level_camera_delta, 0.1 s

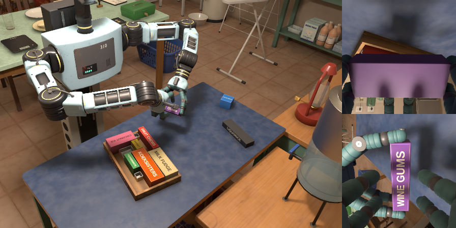R 17 756 1005, 33 70 64, -31 72 -62, 42, tips 19 -29 131, 19 29 131, -19 29 131, -19 -29 131. L 35 788 1040, -32 71 -63, 89 0 -45, 107, tips 19 62 132, 19 -61 133, -19 -61 132, -19 61 132. Base. Camera 913, 3 62 78, 100 -5 0

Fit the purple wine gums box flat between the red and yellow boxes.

R508517514500500500501t500500500i500501500m500501500r500499500 L500500500500500500485t500488503i500519504m500519504r500480504 B500500500
